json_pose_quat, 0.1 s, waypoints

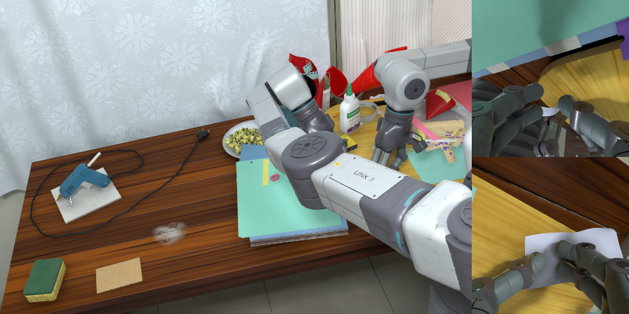R 402 -181 49, 7 21 -98, 30 93 22, 8, tips 0 -12 144, 12 13 146, -12 13 146. L 487 -142 73, -59 5 -81, 10 -99 -13, 13, tips 0 16 146, 12 -15 146, -12 -15 146. Camera 24 723 917, 53 -58 -62, -80 -58 -14
{"right": {"position": [0.402, -0.181, 0.049], "rotation": [0.019, 0.155, 0.982, 0.110], "gripper": 0.008, "thumb": [0.000, -0.012, 0.144], "index": [0.012, 0.013, 0.146], "middle": [-0.012, 0.013, 0.146]}, "left": {"position": [0.487, -0.142, 0.073], "rotation": [0.046, -0.948, -0.069, 0.306], "gripper": 0.013, "thumb": [0.000, 0.016, 0.146], "index": [0.012, -0.015, 0.146], "middle": [-0.012, -0.015, 0.146]}}

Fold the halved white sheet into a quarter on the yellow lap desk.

{"right": {"position": [0.402, -0.179, 0.045], "rotation": [0.006, 0.156, 0.987, 0.039], "gripper": 0.020, "thumb": [0.000, -0.020, 0.146], "index": [0.012, 0.018, 0.147], "middle": [-0.012, 0.018, 0.146]}, "left": {"position": [0.487, -0.142, 0.072], "rotation": [0.046, -0.948, -0.067, 0.307], "gripper": 0.014, "thumb": [0.000, 0.016, 0.145], "index": [0.012, -0.014, 0.146], "middle": [-0.012, -0.014, 0.146]}}
